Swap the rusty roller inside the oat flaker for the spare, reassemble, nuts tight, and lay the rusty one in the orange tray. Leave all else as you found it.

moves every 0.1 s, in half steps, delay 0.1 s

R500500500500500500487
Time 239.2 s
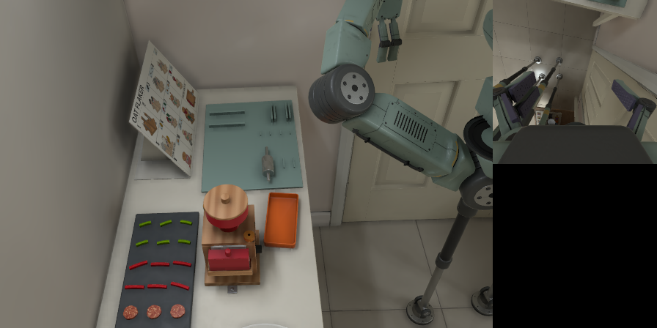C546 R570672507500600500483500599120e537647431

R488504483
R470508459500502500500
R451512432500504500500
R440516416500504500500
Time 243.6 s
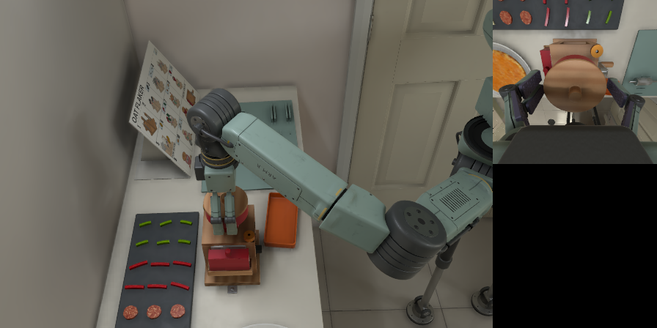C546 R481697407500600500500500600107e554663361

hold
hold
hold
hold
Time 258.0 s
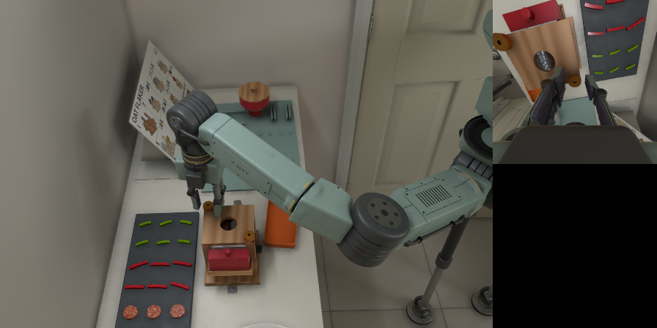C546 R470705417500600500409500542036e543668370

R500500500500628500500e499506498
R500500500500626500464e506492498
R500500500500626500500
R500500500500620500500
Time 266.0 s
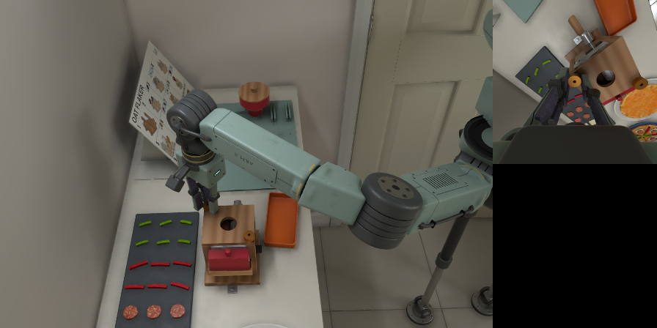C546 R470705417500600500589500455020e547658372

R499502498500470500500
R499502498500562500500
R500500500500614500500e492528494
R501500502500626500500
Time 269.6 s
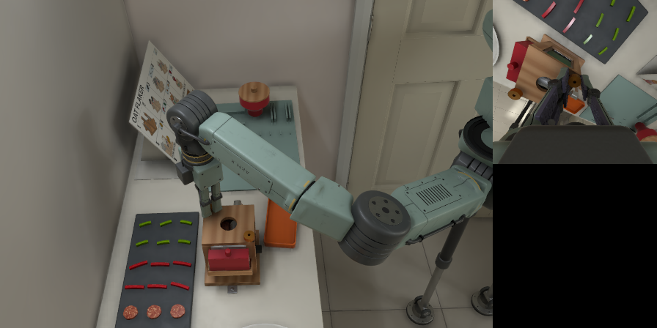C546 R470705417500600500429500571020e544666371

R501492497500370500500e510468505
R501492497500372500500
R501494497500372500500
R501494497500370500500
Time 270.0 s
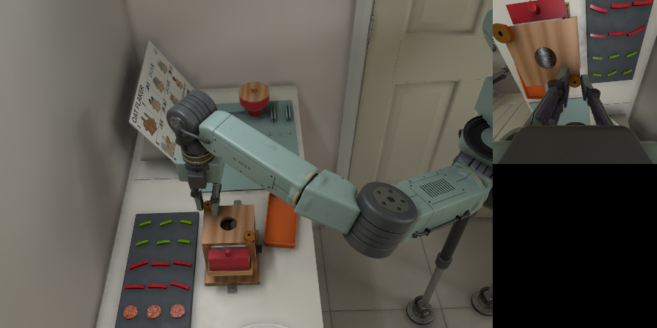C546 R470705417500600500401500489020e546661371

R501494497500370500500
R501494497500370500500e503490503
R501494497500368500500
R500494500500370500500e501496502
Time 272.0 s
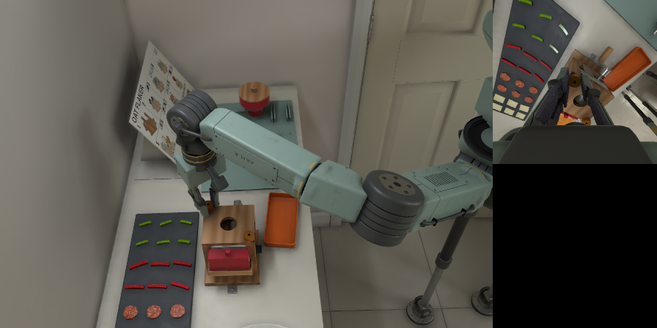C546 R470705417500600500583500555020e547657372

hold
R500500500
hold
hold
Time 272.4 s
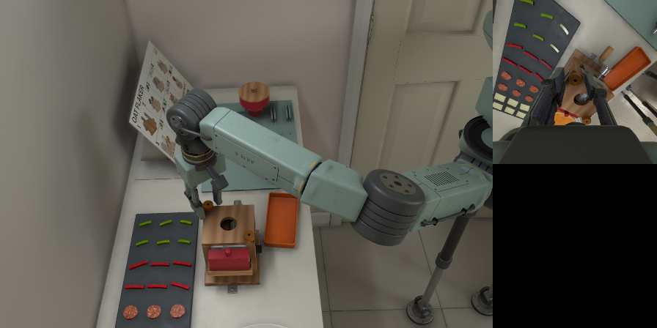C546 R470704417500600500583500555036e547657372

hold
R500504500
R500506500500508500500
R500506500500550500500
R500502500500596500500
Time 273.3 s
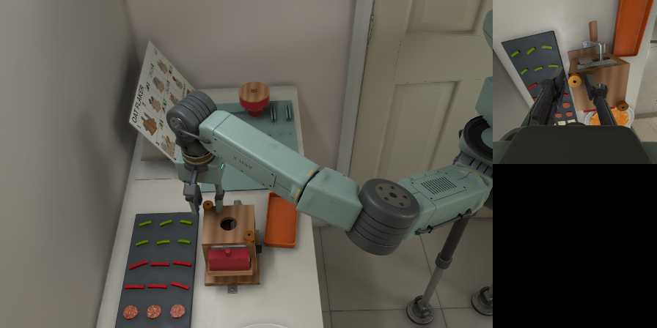C546 R470705417500600500591500459036e546662371

R500500500500626500500
R500500500500626500500
R500500500500628500500e492526496
R501500502500626500500
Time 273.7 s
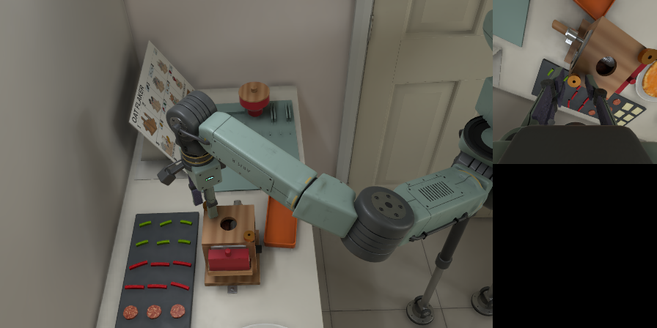C546 R470705416500600500526500403036e544667370

R501500502500626500500
R500500500500626500500
R499500498500628500500e504494499
R499502498500626500464
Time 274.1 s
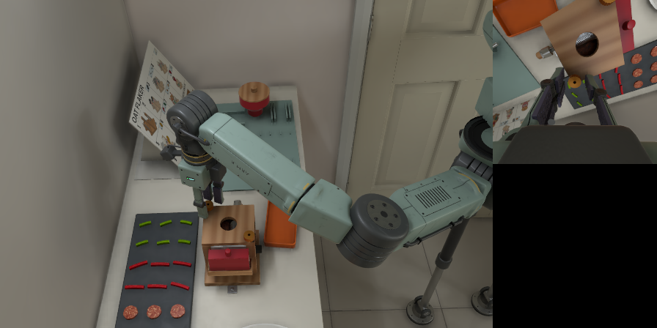C546 R470705417500600500440500420036e543669370

R500500500500624500500
R501500502500620500500
R500500500500576500500
R500500500500530500500
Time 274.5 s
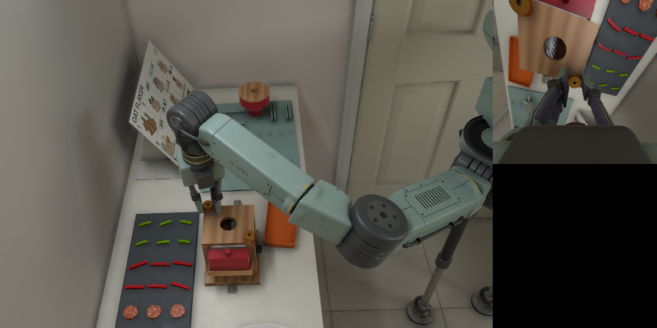C546 R470705417500600500401500483021e543670370

hold
hold
R500496500500486500500
R502492499500466500500
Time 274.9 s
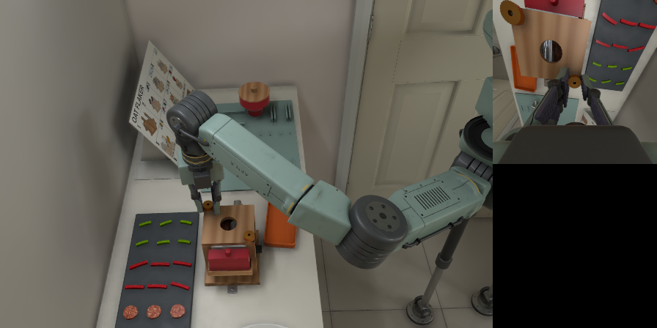C546 R470705417500600500402500482020e543670370

R502492499500428500500
R500492500500396500500
R500492500500380500500
R500500500500378500500
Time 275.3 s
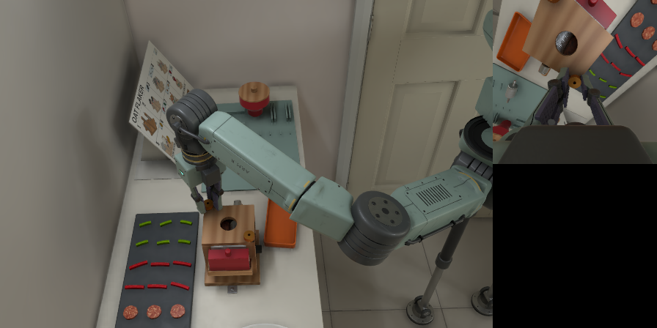C546 R470704417500600500432500426020e544667371

R500502500500376500500
R500500500500374500500
R500500500500376500500
R500500500500374500500
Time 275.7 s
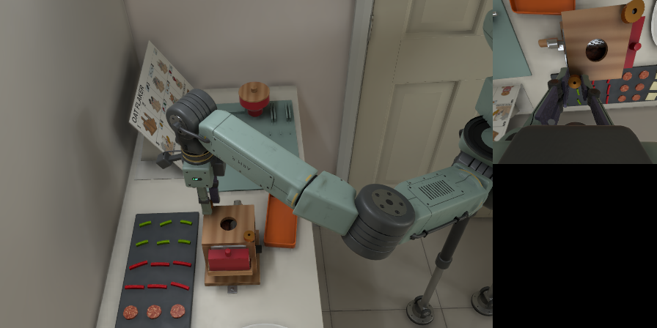C546 R470704417501600500513500401020e545663371

R500500500500374500500
R499498498498374501500
R499500498498376501500
R499500498498374501500e507484502
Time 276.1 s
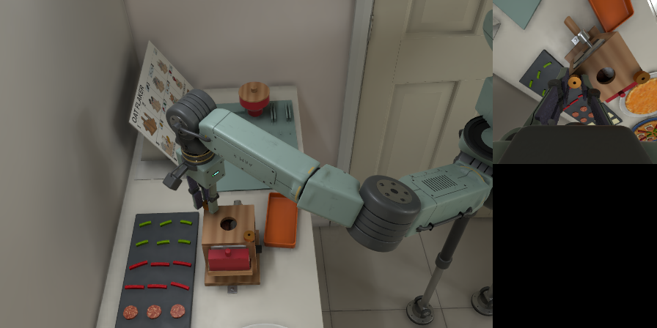C546 R470704417501600500585500447020e547659372

R499500498500376500500e501500497
R499500498500374500500
R499500498500376500500
R499498498498380501500
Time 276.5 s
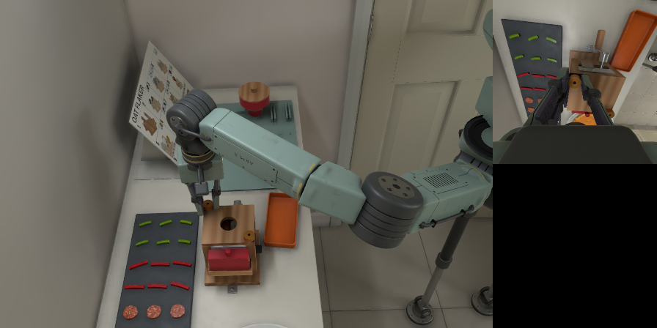C546 R470705417500600501595500531020e548657372

R499498498498422501500
R499500498500470500500
hold
R501500497500500500500
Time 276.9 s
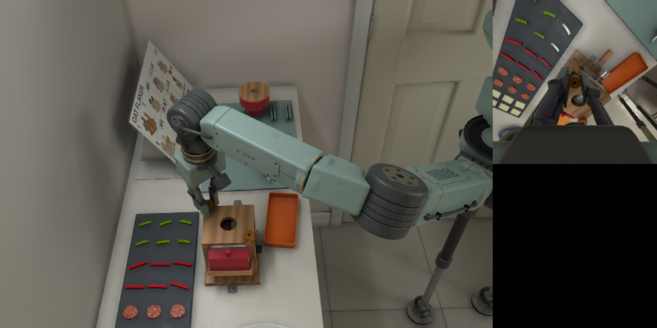C546 R470705417500600501579500562020e548654373

R501496497
R501476497
R500458500499504498500e497492511
R499458517500522500500e489496518
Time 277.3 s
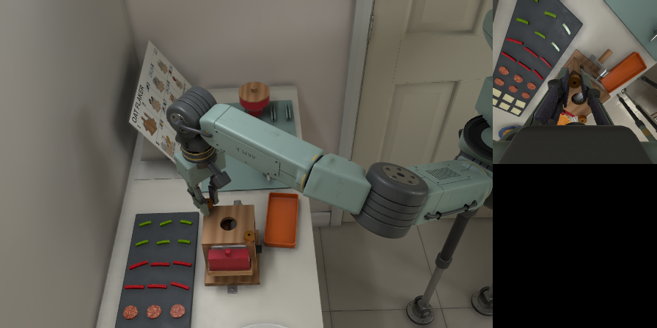C546 R470700417500600500579500561020e548653374

R496478541500548500500
R492504568498576501500
R490524587498594501500
R491538597500604500500
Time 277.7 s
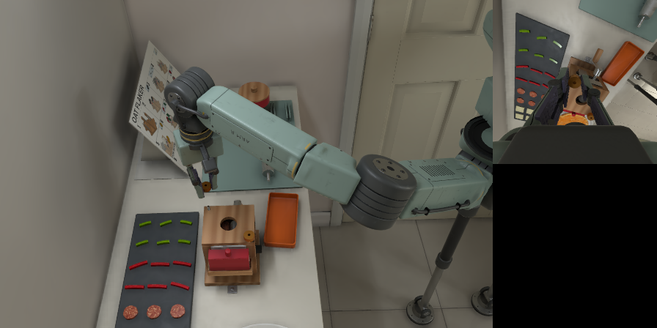C546 R468700429500600500598500517020e543656381

R491544597500606500500
R492548595500610500500
R491552591501608502500
R492556593503610501500
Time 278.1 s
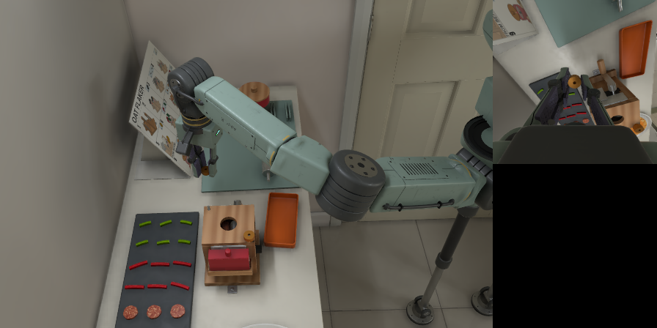C546 R467709448500600500583500445020e534663390

R491558591500608500500
R492560588500610500500
R491562585501608502500
R493568578503608501500
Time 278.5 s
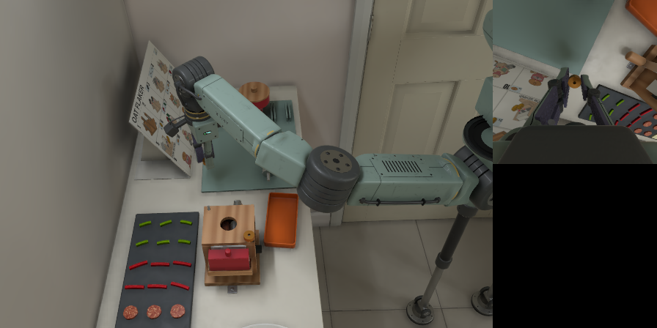C546 R465722466500600500522500402020e527672402

R495572569501602502500
R496566545500576500500
R497554524500546500500
R498536507503520501500
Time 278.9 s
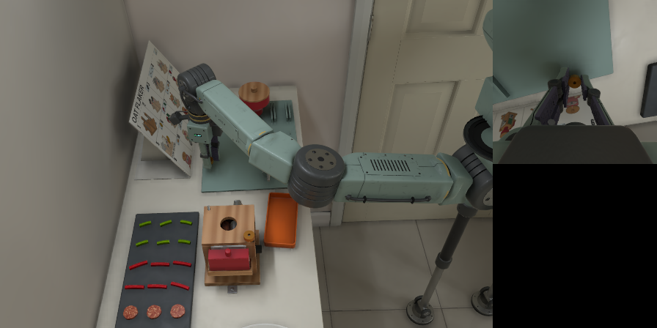C546 R464735477500600499468500405020e524680410

R500522500
R501508497500500500500
hold
hold
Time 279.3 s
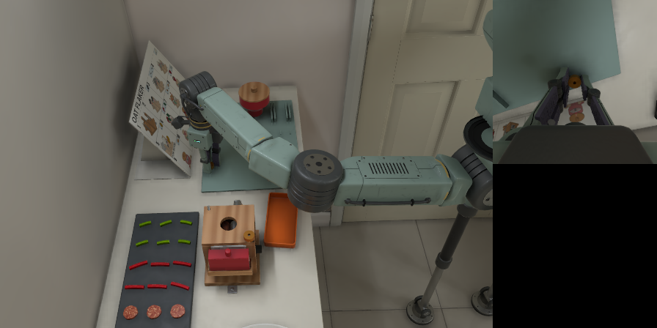C546 R464738477500600500465500406020e524682409

hold
R498498501500500500516
hold
R500500500
hold
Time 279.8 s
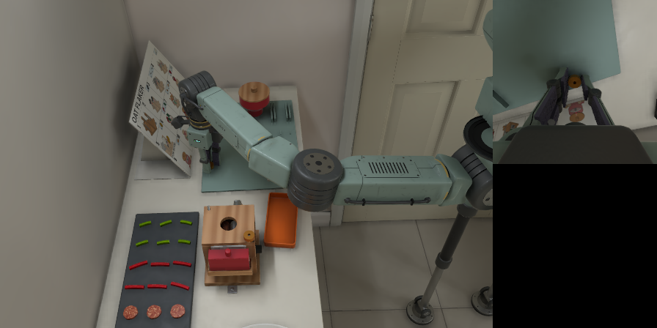C546 R464738477500600500465500406030e524682409

hold
hold
R500490500
R500474500
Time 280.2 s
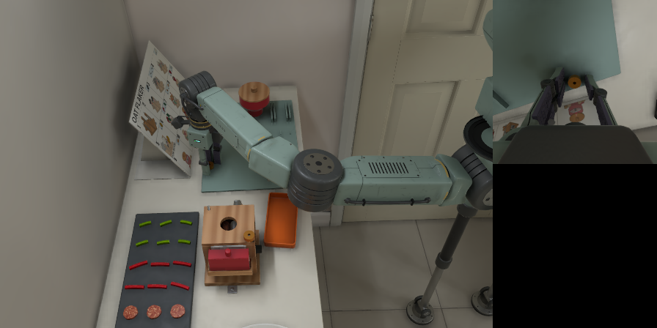C546 R464737477500600500465500406036e524681409

R505454488500518500500
R511442467500548500500
R519434441500578500500
R526434423500594500500
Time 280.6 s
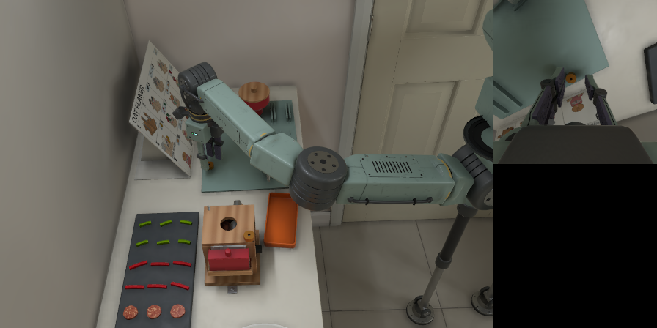C546 R466726471500600500439500421036e526676404

R531440413500600500500
R533444406499604498500
R532446404499604498500
R532448402499604498500
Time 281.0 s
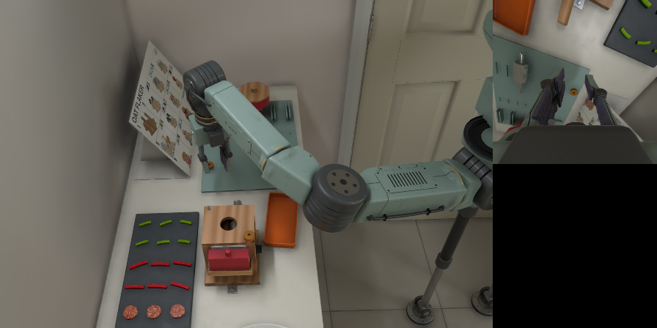C546 R473714452499600500402500482036e533672387

R534452401499604498500e547476424
R535454399499606498500e550478427
R536456401498604501500e555478430
R534460397500606500500e559478433
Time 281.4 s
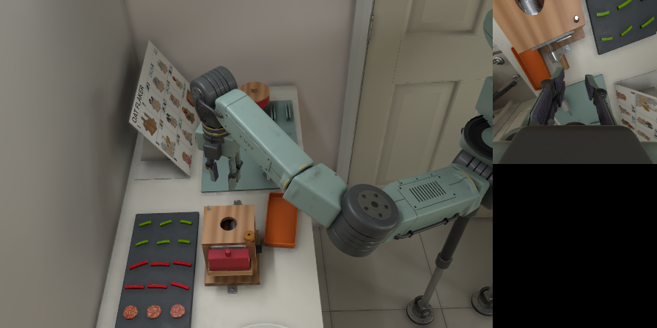C546 R480705432499600500415499552036e543668371

R534460395499604498500e558486438
R536462394497604499500e562482443
R535470399497602499500e561488447
R534476397497602499500e563490448
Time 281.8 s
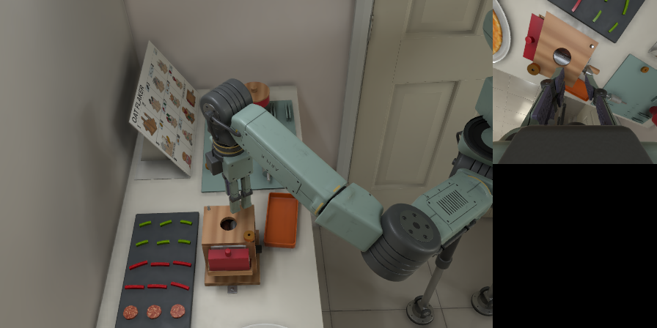C546 R487697410499600500471500596036e556665359

R529492413499588498500e556494457
R521512441499566498500e540504468
R513532467499542498500
R504546486
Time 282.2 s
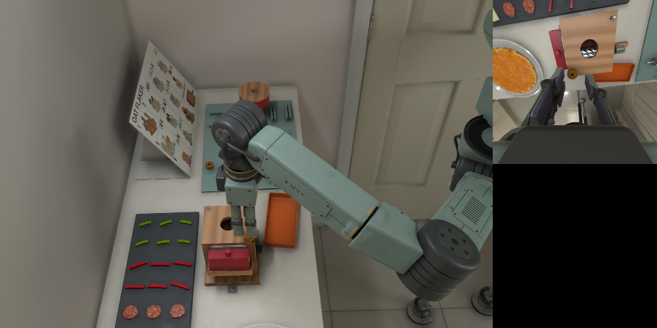C546 R492699397500600500520500598036e564666351

R499544496500504500500
R500528500
R500514500500500500464
hold
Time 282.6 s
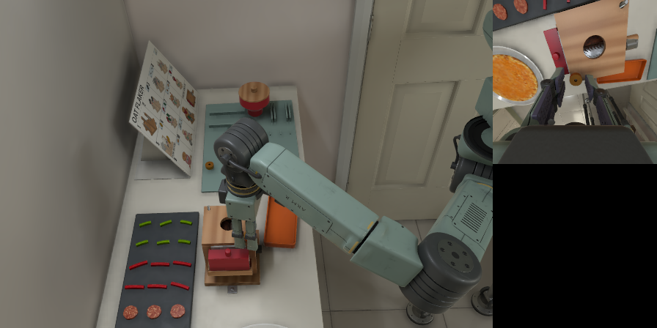C546 R491705396500600500522500597036e565669350

hold
R500500500
hold
hold
